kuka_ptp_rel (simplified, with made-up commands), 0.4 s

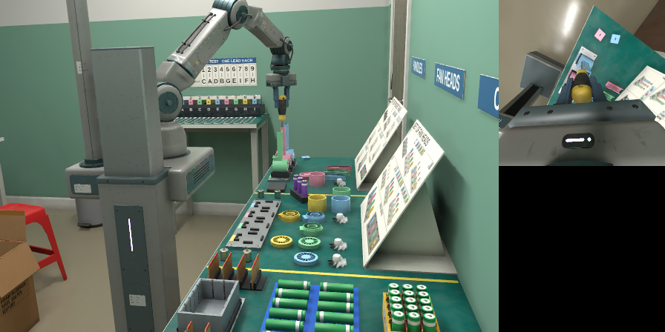R joints 42 42 21 75 -15 65 -53, 593 -293 1053, 1 1 -100, 55 -84 0, 31. Torso joints 583. Base. Camera -1285 -548 1285, 95 20 -24, 20 -98 -4

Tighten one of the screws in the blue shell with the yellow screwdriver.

PTP_REL {A1 -7.09, A2 -1.28, A3 -12.06, A4 0.25, A5 8.46, A6 -1.38, A7 44.74}
GRIP(0.2)
